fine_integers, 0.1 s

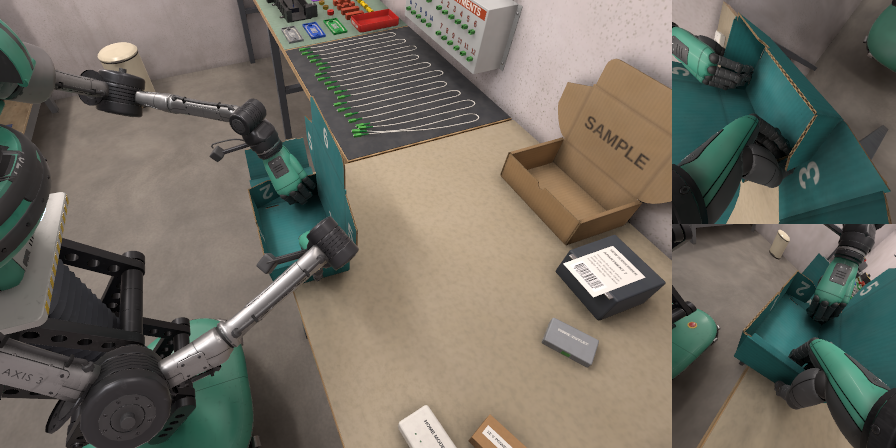R 490 -95 27, 0 -7 -100, -1 100 -7, 8, tips 15 39 123, 20 62 125, 4 62 125, -13 62 121, -27 62 108. L 507 136 24, 37 29 -88, -10 96 27, 2, tips 16 -35 123, 22 -53 124, 3 -52 123, -11 -52 120, -28 -53 109. Base. Camera 419 -531 693, 17 62 -76, 95 -30 -4
48968,-9478,2680,227,-31387,1131,819,1519,3914,12288,1970,6240,12506,377,6225,12478,-1266,6174,12144,-2668,6211,10832,50672,13649,2398,-626,27222,4021,242,1649,-3499,12349,2174,-5261,12386,324,-5221,12253,-1150,-5230,11951,-2780,-5272,10921,0,0,0

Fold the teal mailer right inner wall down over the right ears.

48899,-9630,2696,194,-31378,1146,435,1522,4181,12222,1962,6117,12501,386,6138,12452,-1265,6157,12039,-2670,6220,10830,50682,13661,6562,-649,27016,4254,1531,1647,-2749,12401,2172,-6256,12485,225,-6323,12403,-1150,-6029,12003,-2780,-6420,10921,0,0,0
